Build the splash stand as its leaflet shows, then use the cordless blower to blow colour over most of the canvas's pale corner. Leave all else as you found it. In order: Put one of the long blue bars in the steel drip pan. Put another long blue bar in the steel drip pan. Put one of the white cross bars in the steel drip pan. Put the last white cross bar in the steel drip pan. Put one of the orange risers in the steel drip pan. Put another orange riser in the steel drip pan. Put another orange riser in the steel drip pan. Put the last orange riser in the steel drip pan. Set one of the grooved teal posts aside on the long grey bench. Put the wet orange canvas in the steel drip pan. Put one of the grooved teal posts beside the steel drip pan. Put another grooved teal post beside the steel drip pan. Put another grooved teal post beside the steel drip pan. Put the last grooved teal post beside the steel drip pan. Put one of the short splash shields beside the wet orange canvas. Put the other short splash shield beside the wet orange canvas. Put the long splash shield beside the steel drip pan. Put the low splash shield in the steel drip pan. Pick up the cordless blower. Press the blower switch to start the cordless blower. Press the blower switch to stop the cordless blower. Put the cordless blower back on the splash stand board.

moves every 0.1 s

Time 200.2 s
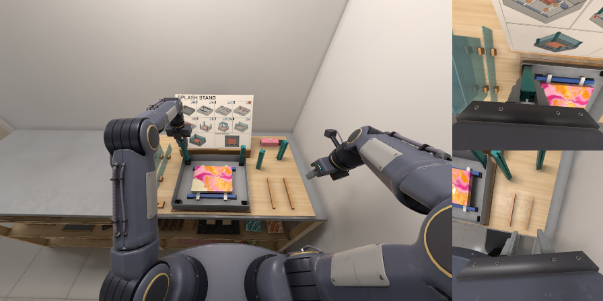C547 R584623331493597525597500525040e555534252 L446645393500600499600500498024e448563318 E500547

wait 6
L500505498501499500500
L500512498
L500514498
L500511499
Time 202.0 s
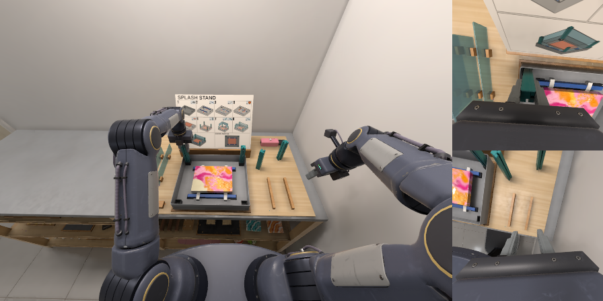C547 R584623331493597525597500525040e555534252 L446655393500600501600500499024e448565320 E500547

hold
L500500498
hold
R499500500500499500510 L500500498500500500516
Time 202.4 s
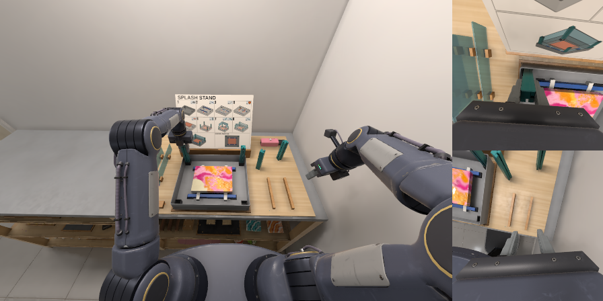C547 R584623331493597525597500525040e555534252 L446655393500600501600500499024e448565320 E500547

R495502506499497499500
R491504512498494499500
R488505516498493499500e532504508 L500494499
R488505517498493498500e533505509 L500487499
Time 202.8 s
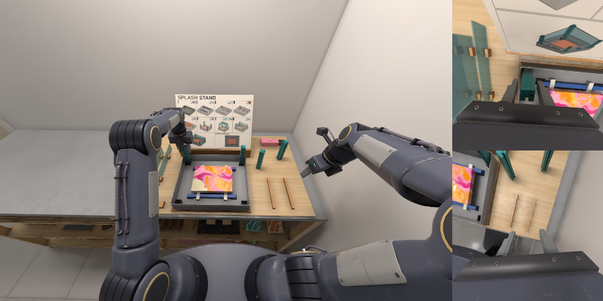C547 R581624336493597522595500532050e563534255 L446655392500600500600500499040e448565320 E500547

R489503516499492498500e518503514 L500483499
R487503518499491498500e493500525 L499480499
R480506526498488498500 L499467499
R475510534496485497500 L497455498
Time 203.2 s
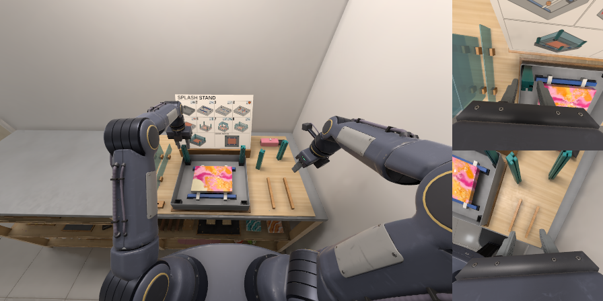C547 R575626345493598519589498545050e562535265 L446646392500600500600500499040e447562318 E500547

R474512537496484497500 L494449494
R474512536496483497500 L489452487500501500500
R474511536496483497500 L481458478502503499500
R474511537496483497500 L474468470504504499500e485473465
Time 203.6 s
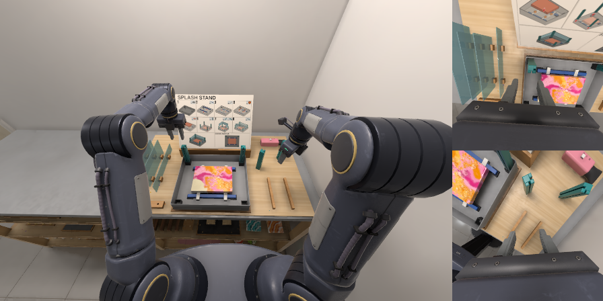C547 R566631358494599511578497563050e550540285 L443628389500600501600500498040e444554309 E500547

R474511538496483497500 L468479464505504499500
R476510536497484497500 L467488462504505500500
R477510535497485497500 L465491461504505500500
R479509532497486497500 L464492460505505499500
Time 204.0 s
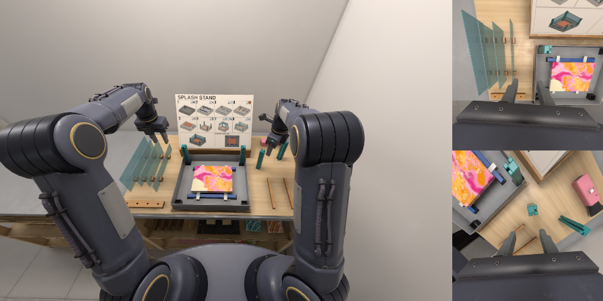C547 R556636374497600504561499579050e544549302 L430620375501600508600499491040e436544291 E500547

R483507526498488498500 L464493460505504499500
R488504517499492498500 L465493461504504500500
R495502508 L466492461504504500500
R499500502500499500500 L466492460504505499500
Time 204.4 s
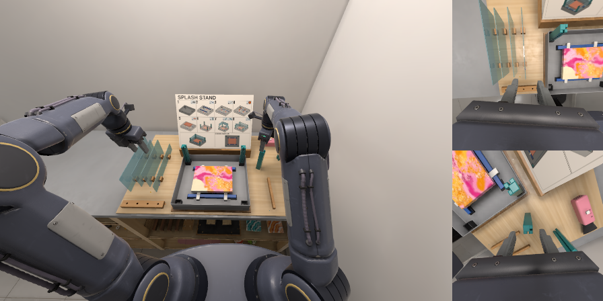C547 R549639385500600500548500588050e541556310 L413617356503599515599499484040e427539273 E500547

L467493461505505499500
L466493460505504500500
L466492461504504500500
L469493465504504500500
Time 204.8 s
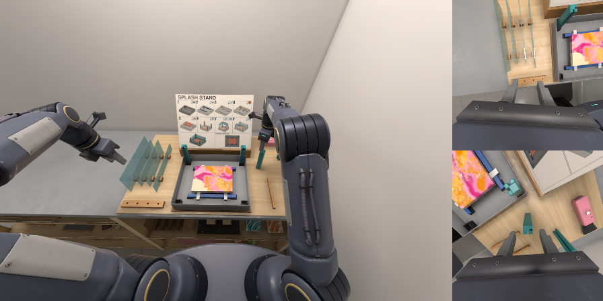C547 R549639385500600500548500588050e541556310 L398614341506597522597500477040e423539257 E500547

R501500499 L475495471503503500500
L484496480502502500500
L492497489
hold
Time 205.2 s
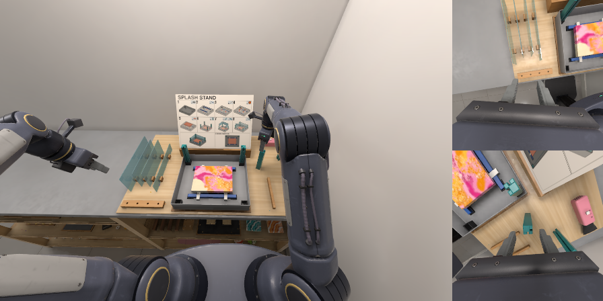C547 R549639385500600500548500588050e541556311 L390613332507596525596500474040e422539250 E500547

hold
hold
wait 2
R502499499
hold
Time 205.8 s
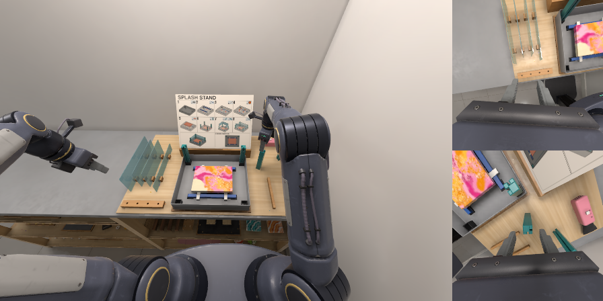C547 R549639385500600500548500588050e541556310 L390613332507597525597500474040e422539249 E500547

hold
hold
L501498499
hold
L501499499
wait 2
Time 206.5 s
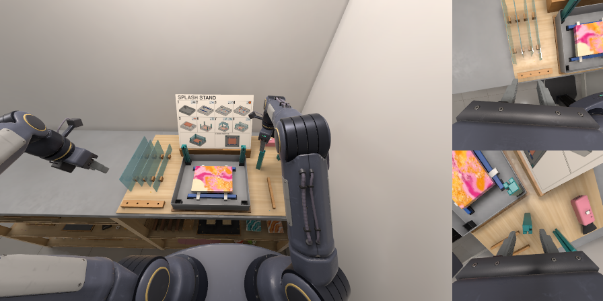C547 R549639385500600500548500588050e541556310 L390613332507597525597500474040e422539249 E500547

R501509498500503500500e495504503
R501520498500505500500e493507506
R501527498
R501527499
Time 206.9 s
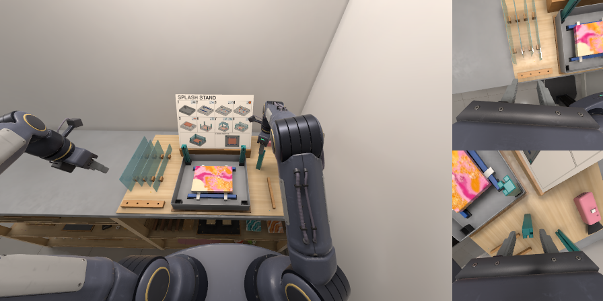C547 R550646385500600500552500586050e539558312 L390613332507597525597500474040e422539249 E500547

R501523499
R501517499
R500513499
R500512499500500500460
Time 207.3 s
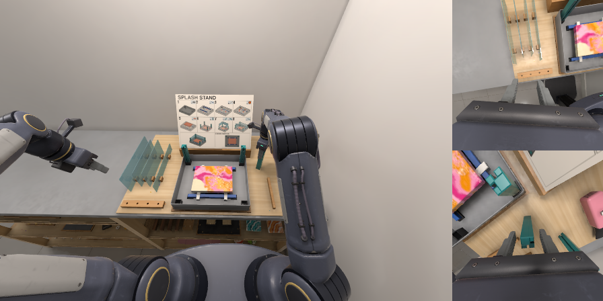C547 R550654385500600500552500585050e539561315 L390613332507597525597500474040e422539249 E500547

R500508499500500500460
R501503499500500500460
R501500499501500500460
R501500499501500500469
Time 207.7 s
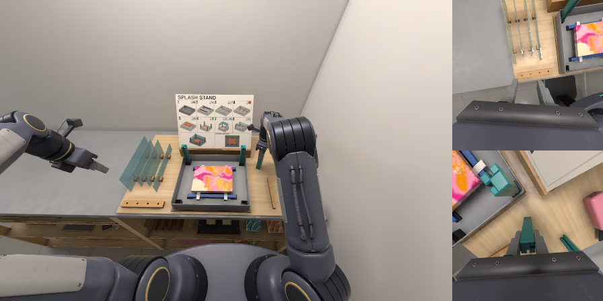C547 R550656385500600500552500585024e539562315 L390613332507597525597500474040e422539249 E500547

hold
hold
hold
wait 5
R501488499
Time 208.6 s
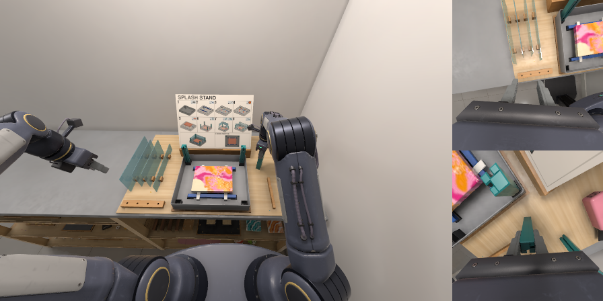C547 R550656385500600500552500585024e539562315 L390613332507597525597500474040e422539249 E500547

R500474499
R494459496
R487454492500499500500e495484482
R476458485499496500500e490483479
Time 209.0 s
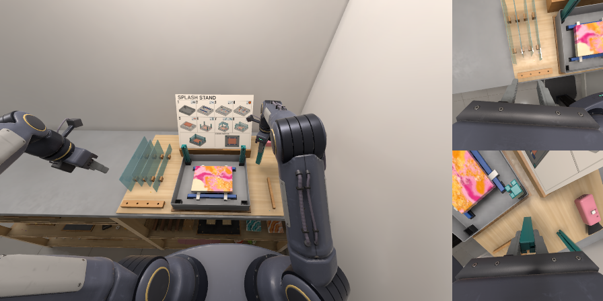C547 R546640383500600501551499586024e539556310 L390613332507597525597500474040e422539249 E500547

R465466480499494500500e487483476 L501499499
R457475476500493500500e486484475
R454482473500493500500e485487475
R454486473500493500500e485490477
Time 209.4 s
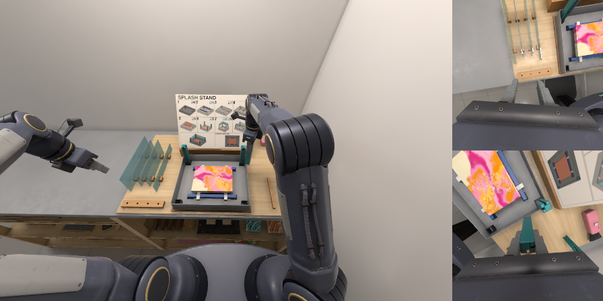C547 R528630373500600500542500591024e533549299 L391613332507597525597500474040e422539250 E500547

R455488474500493501500e486492479
R454490473500493501500
R454491473500494500500
R452492473500493500500
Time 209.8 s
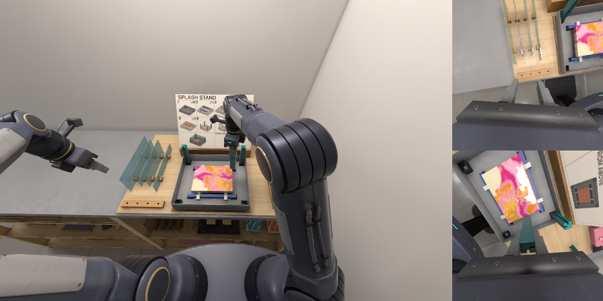C547 R508626362500600501533499594024e527546290 L391612332507597525597500474040e422539250 E500547

R452494473499493500500
R452497472499493500500
R452498472500493500500e480501485
R453500473500493501500e480503485
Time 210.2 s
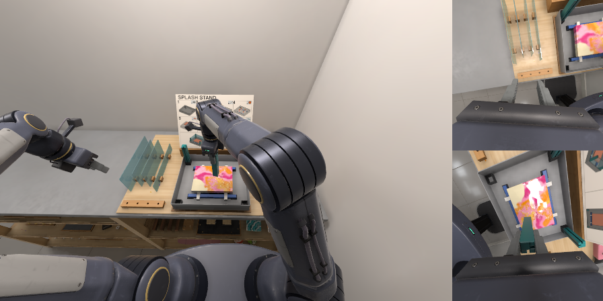C547 R490626353501600500525500597024e520546284 L391613332507597525597500474040e423539250 E500547

R452501473500493501500e479505487
R453503473500493501500
R454505473500493500500
R454507473500493500500
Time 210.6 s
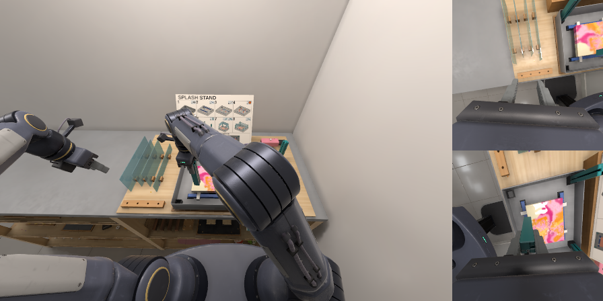C547 R467628340500600500513500599024e512548279 L391613332507597525597500474040e423539250 E500547

R454509473500493500500
R455511474500493501500
R458514475500493501500e476516493
R470518482500495501500
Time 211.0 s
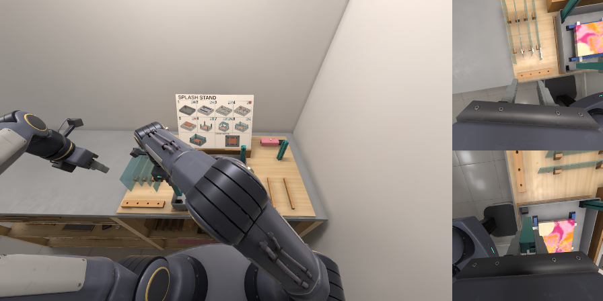C547 R448633330500600500503500600024e503554276 L391613332507597525597500474040e423539250 E500547

R482523488
R494521495
R500518499
R501515500
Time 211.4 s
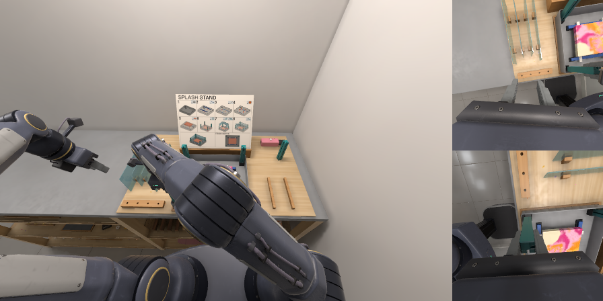C547 R445641329500600500502500600024e498557276 L391612332507597525597500474040e423539250 E500547

R501514499
R501508499
hold
hold
hold
R501499499
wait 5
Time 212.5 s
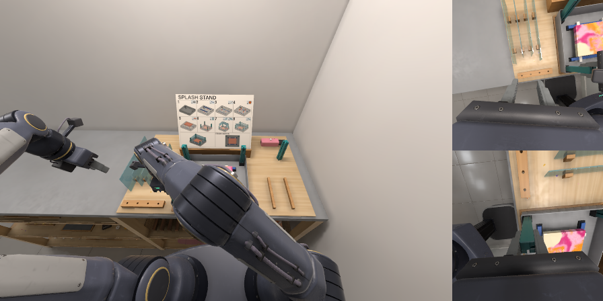C547 R445645329499600500502500600024e497558277 L391612332507597525597500474040e423539250 E500547

R501505499
R501511499501500499500
R502513499
R501511499
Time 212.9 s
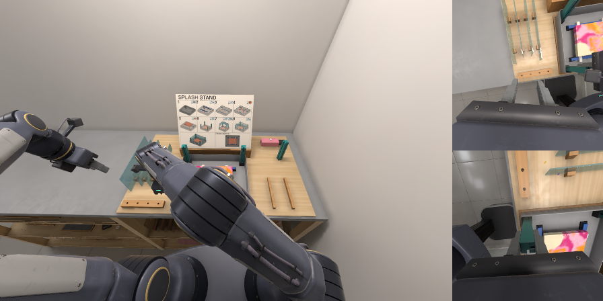C547 R445649329500600501502499600024e496560277 L391612332507597525597500474040e423539250 E500547

hold
R502502499
hold
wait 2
R502504499
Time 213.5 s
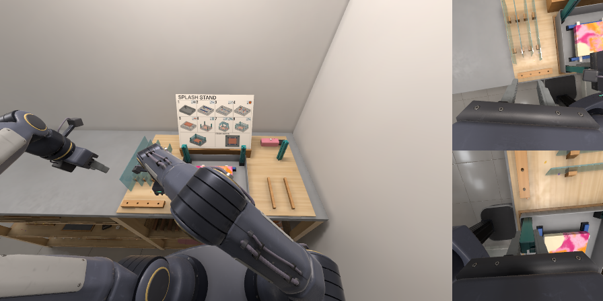C547 R445650329500600501502499600024e496560277 L391612332507597525597500474040e423539250 E500547

R502509499
R502512499
R502510499
R502506499e494505499
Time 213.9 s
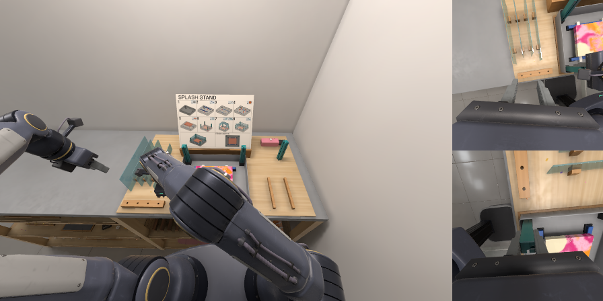C547 R445655329499600500502500600024e495561278 L391612332507597525597500474040e423539250 E500547

hold
hold
R502500499
R502500499500500499516
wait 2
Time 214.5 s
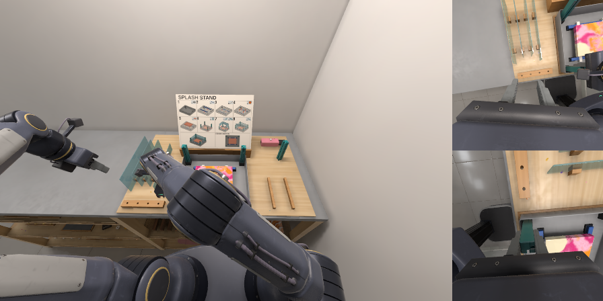C547 R445655329500600500502500600024e494562278 L391613332507597525597500474040e423539250 E500547

hold
hold
hold
R500497499
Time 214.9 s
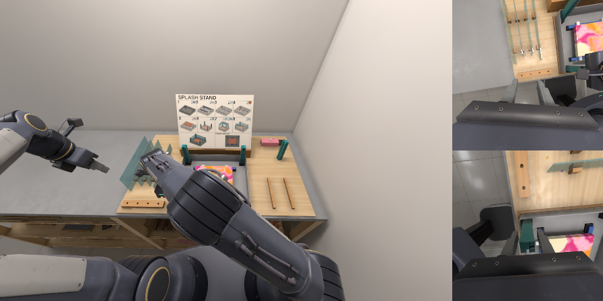C547 R446656329501600500502500600040e494562277 L391613332507597525597500474040e423539250 E500547

R501488499
R501475499
R501461499
R502453500
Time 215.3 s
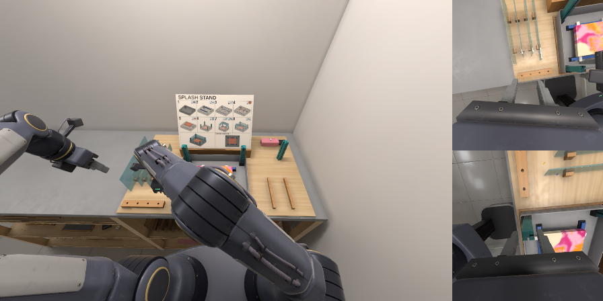C547 R445644329500600501502499600040e497559276 L391613332507597525597500474040e423539250 E500547

R507449502
R516452507500499500510e516486498
R529462514500498500500e519485501
R540476520500497499500e521486506
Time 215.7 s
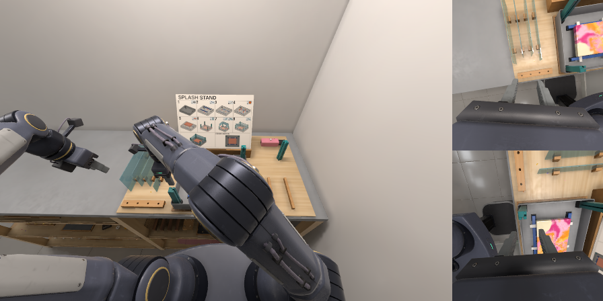C547 R452627332500600501501499600046e504552276 L391613332507597525597500474040e423539250 E500547

R546491523500496499500e522488509
R548501524500496499500
R549505524500496499500
R548505523500497499500
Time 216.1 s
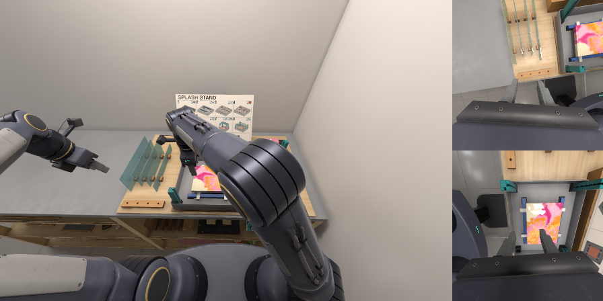C547 R473626344502600500494500600050e514548280 L391613332507597525597500474040e423539250 E500547

R548504524500497499500
R549505525500497499500e517496513
R548505524501496499500e516498512
R549505524501496499500e517499513
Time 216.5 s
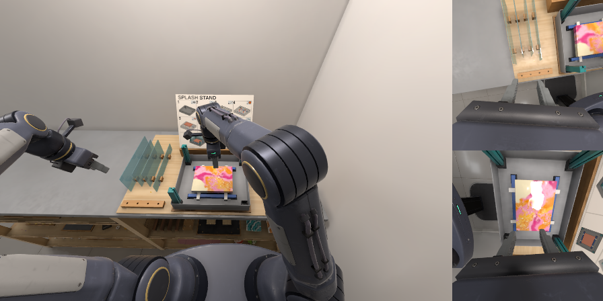C547 R493629354503600501489500599050e522546285 L391613332507597525597500474040e423539250 E500547

R548505524500497499500
R550504525500497499500
R549505525501497499500
R549505524501496499500
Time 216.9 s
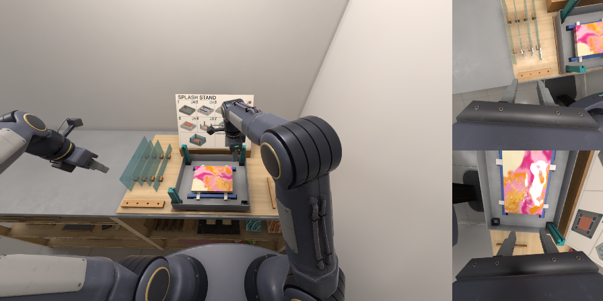C547 R511631363504600501485500599050e530546292 L391612332507597525597500474040e422539250 E500547

R549504524500496499500
R549504525500497499500e514507519
R548505525501497499500
R548505524501496499500
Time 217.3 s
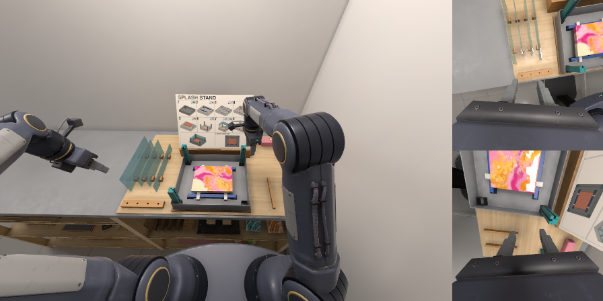C547 R534633376505600501479500598050e537549300 L391613332507597525597500474040e423539250 E500547

R549505524501496499500
R548505524500497499500
R548505524500497499500
R548505524501497499500
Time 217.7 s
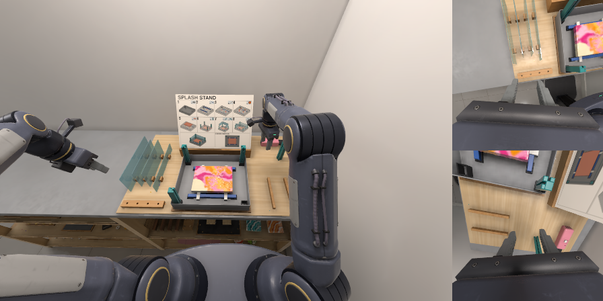C547 R554636386506600501475500597050e545554309 L390613332507597525597500474040e422539249 E500547

R547505524501497499500e517519522
R548505524501496499500e517523524
R548505524500496499500
R545504522500497499500
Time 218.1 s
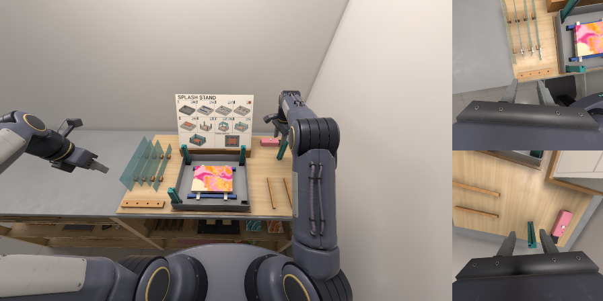C547 R571638395507600502470500595050e553563318 L390612332507597525597500474040e422539249 E500547

R538504519501498499500
R528503514501498499500
R514501506
R505500501
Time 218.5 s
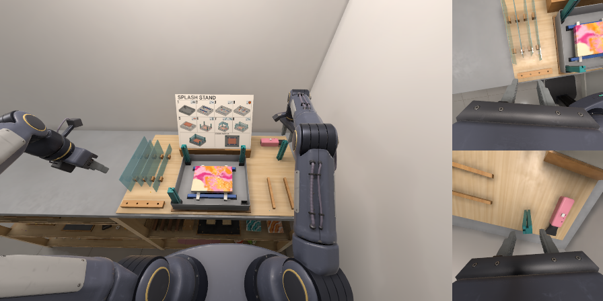C547 R583639401508600503467500595050e560571324 L390612332507597525597500474040e422539249 E500547

R500499499
hold
hold
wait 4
R501509500
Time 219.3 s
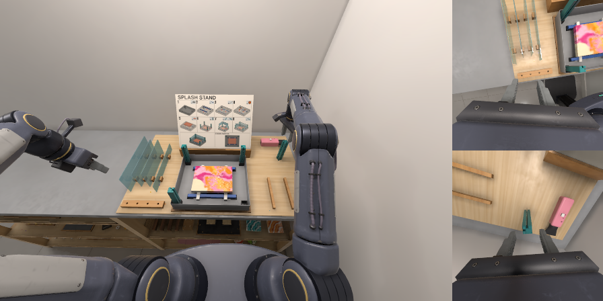C547 R583639402509600503467500595050e560571324 L390612332507597525597500474040e422539249 E500547

R502520500500499500500
R502527500
R503525500
R503522499
